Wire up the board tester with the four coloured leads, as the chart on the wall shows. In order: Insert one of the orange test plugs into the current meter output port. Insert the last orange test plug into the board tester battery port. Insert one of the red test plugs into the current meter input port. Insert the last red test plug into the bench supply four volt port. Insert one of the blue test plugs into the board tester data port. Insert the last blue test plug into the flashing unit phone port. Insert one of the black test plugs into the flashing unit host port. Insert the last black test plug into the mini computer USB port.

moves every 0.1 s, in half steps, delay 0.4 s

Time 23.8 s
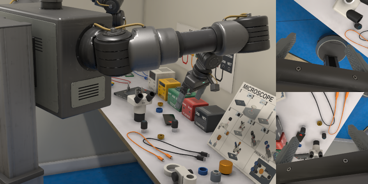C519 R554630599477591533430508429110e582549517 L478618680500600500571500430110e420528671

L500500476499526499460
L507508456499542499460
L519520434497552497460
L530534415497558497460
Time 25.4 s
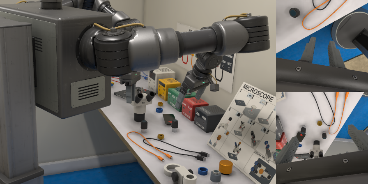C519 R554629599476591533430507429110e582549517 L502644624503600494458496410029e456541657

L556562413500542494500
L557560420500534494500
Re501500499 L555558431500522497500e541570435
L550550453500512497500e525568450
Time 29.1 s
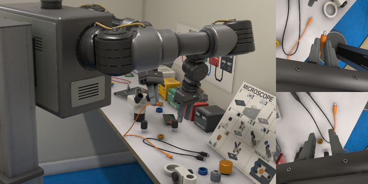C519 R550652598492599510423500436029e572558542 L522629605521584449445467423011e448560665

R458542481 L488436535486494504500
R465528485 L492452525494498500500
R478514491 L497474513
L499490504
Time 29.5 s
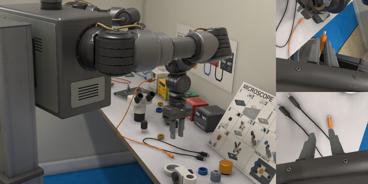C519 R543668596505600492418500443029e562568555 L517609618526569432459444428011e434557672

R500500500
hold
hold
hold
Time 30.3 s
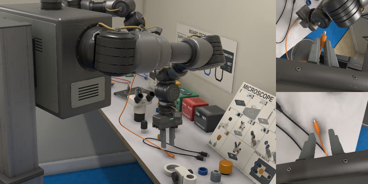C519 R537673593506599491417500444029e561572556 L516601622527566430461441429011e432554673

hold
hold
hold
hold
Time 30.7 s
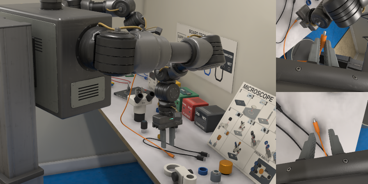C519 R537673593506599491417500444029e561572556 L516601622527566430461441429011e432554673

hold
hold
hold
hold
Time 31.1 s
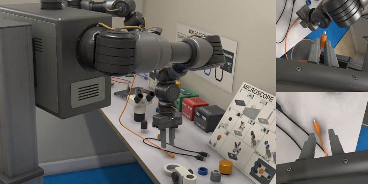C519 R537673593506599491417500444029e561571556 L516601622527566430461441429011e432554673

R504508501500498500495
R509516505500496500500
R513522506500494500500
R512524505500494500500
R509526502
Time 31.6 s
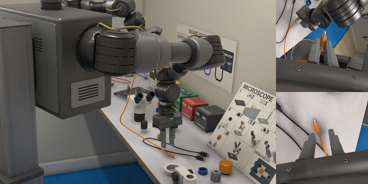C519 R537674593506599492418500443029e561572556 L516601622527566430461441429011e432554673

R507526501500498500500
R504522498
R501518499
R501512499
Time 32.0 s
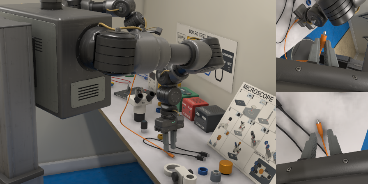C519 R540679594506599492420500440024e560575557 L516601622527566430461441429011e432554673

R500504500500500500476
R500500500
R500500500
hold
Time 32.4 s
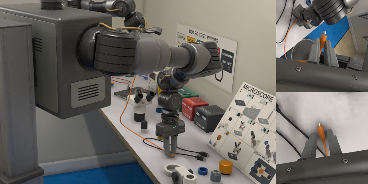C519 R540683594506599491420500440024e559578557 L516601622527566430461441429011e432554673

L500500500
hold
R500496500
R500476500
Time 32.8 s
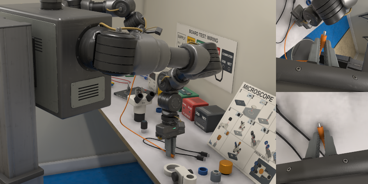C519 R540683594506599491420500440011e559578557 L516601622527566430461441429011e432554673

R500450500
R496426499501502501500e517442493
R488410495503506505500
R471394493511518515500
R455388490519532527500
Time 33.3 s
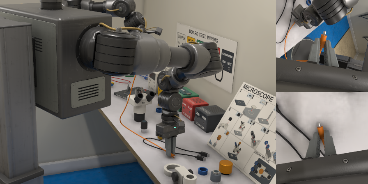C519 R541678594506599492420500440011e560574556 L516601622527566430461441429011e432554673

R442390487521540537500
R432394483521544545500
R427398483519544548500
R425400482516542549500e540498407
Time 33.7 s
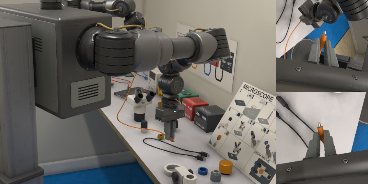C519 R535656593495600500413496450011e569561548 L515601623527566430461441429011e432554673

R428404482511536545500e531492423
R437412484508526536500
R451426486506516524500
R467444489502508513500
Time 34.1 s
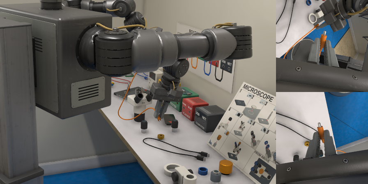C519 R520634589466592520407471478011e579558528 L516601622527566430461441429011e432554673

R483470495
R493490499
hold
hold
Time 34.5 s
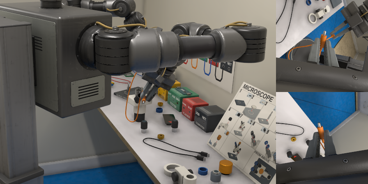C519 R510618586454584529411455489011e582555520 L516601622527566430461441429011e432554673

hold
hold
hold
B500500501
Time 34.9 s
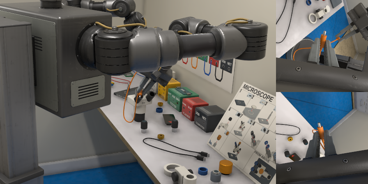C519 R509617586453583529412454489011e582554520 L516601622527566430461441429011e432554673

B500500506
B500500515
R499500501 B500500526
B500500535
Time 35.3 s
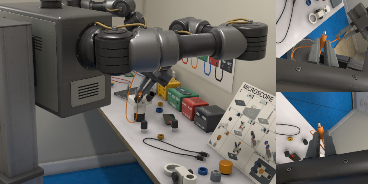C519 R509617586453583529412454489011e582554520 L516601622527566430461441429011e432554673

L495500503 B500500543
B500500550
R499498501 L497500500499498501500 B500500557
B500500564
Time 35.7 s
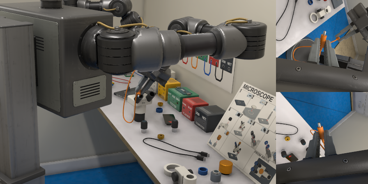C519 R505617590452583527413454484011e582554531 L510601627531566432465441427011e421554672

R497500500 L499498501500500500500 B500500569
B500500574
B500500577
L499500499 B500500578
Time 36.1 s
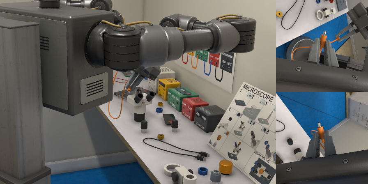C519 R494617601448583518416454470011e579554556 L493601638542566437478440423011e396554668

B500500579
B500500580
B500500578
B500500576
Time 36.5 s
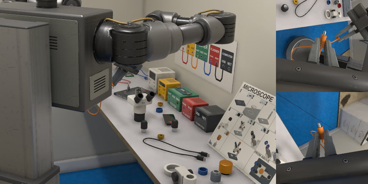C519 R472617614445583504427454449011e568554589 L461601650557566450498441420011e364554656

B500500572
B500500567
B500500562
B500500554
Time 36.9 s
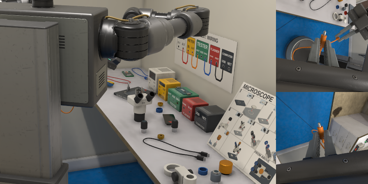C519 R453617621445583492439454435011e549554620 L434601653566566463515441421011e335554636

B500500548
L503500500 B500500540
B500500531
R503500500 B500500522
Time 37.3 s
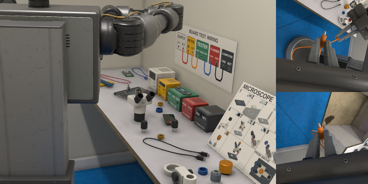C519 R433617623448584482453454424011e528554641 L409601651572566477531441426011e315554615

B500500512
R504500501 L506498500 B501500504
B505500500
L501500501 B511500499
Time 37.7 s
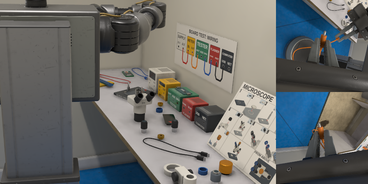C519 R422617622451584476462454419011e516554650 L395601648574566486539441430011e307554603

B517500499
B524500500
B530500500
R499500501 B536500500
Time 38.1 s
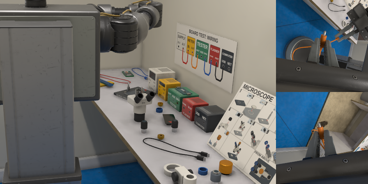C519 R421617623451583476463455419011e515554652 L394600648574566487540441430011e306554604

B541500500
B546500500
B552500500
B556500500
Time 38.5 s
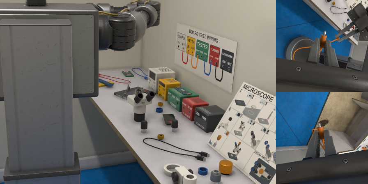C519 R418617637451583475463455419011e512554665 L390601661574566487540441430011e303554617

B560500500
B562500500
B566500501
B567500501
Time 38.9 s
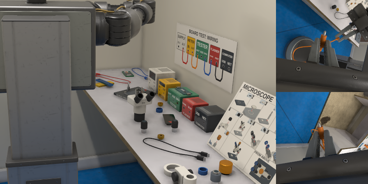C519 R413616655451583476463455419011e507554686 L386601680574566487540441430011e298554638

B569500500
B570500500
B571500500
B570500500
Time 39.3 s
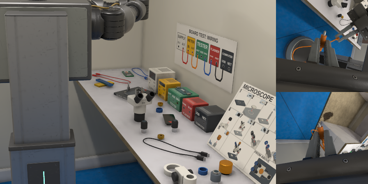C519 R406617682451583475463454419011e500554714 L379601707574566487540441430011e291554666

B571500500
B569500501
B566500501
B564500500
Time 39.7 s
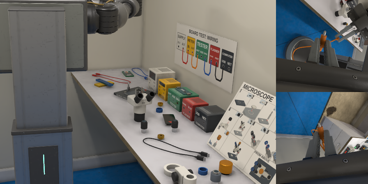C519 R399617713451583475463454419011e492554744 L371601738574566487540441430011e284554696

B561500500
B558500500
B554500500
B550500500
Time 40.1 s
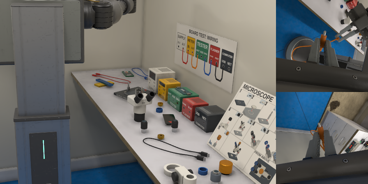C519 R390617745451583475464454419011e485554773 L363601770574566487540441430011e276554725

B545500501
B538500501
B533500500
B527500500
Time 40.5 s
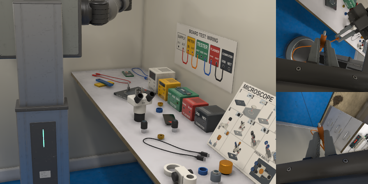C519 R385617766451583475464454419011e479554797 L358601791574566487540441430011e270554748

B521500500
B515500500
B509500500
L501498496 B503500499
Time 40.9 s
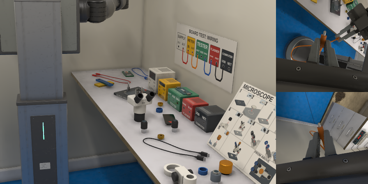C519 R381617782451583475464454419011e476554811 L354601807574566487540441430011e267554763

B500500494
B499500487
B500500479
R503500503 B500500472
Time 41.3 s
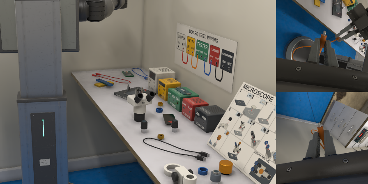C519 R380617788451583475464454419011e474554816 L352601813574566487540440430011e266554767

R503500503 L503500503 B500500465
B500500459
B500500452
B500500447
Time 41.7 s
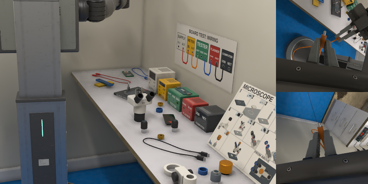C519 R385617788450584478459454421011e482554811 L359601814573566483536441428011e270554774

L503500500 B500500441
R503500500 B500500436
B500500432
B500500428
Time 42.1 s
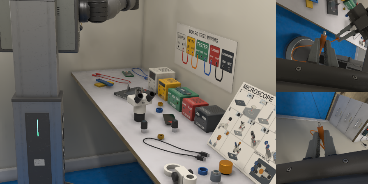C519 R399617788447583486448454428011e498554796 L377601817570566472525441424011e283554790

B500500424
B500500421
B500500419
L501500499500502500500 B500500418
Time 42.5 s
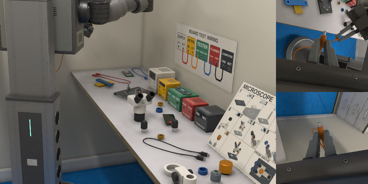C519 R420617784445583497434454440011e518554772 L404601818563566458509441420011e306554811

B500500418
B500500418
B500500418
B500500418
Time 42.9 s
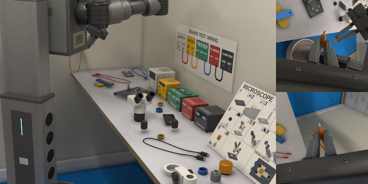C519 R439617776446583509423454455011e534554739 L431601812552566446492441420011e339554828

B500500421
B500500424
B500500427
B500500431
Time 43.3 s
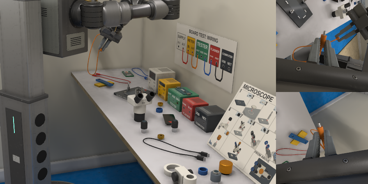C519 R459617761449583522414454476011e541554702 L460601798537566434471441425011e375554837

B500500436
B500500441
B500500445
L499500501 B500500452
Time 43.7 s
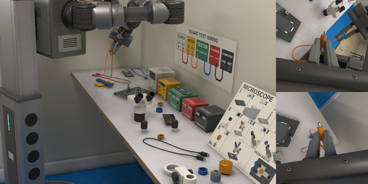C519 R474617742457583534411454499011e539554668 L485601777518566427453441435011e408554837

R499500501 B500500458
B500500465
L497498503500498500500 B500500471
B500500478
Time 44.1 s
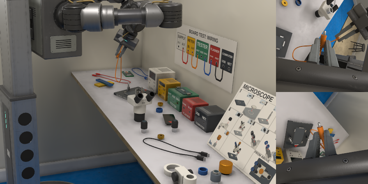C519 R481617729462583540412454512011e533554643 L497601762507566425444441443011e432554832

B500500486
R499500501 L499500501 B500500494
hold
hold
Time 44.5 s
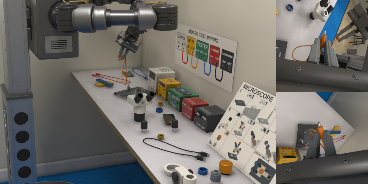C519 R484617719467583544414454521011e528554630 L504601751500566425439441448011e445554828

hold
hold
hold
hold
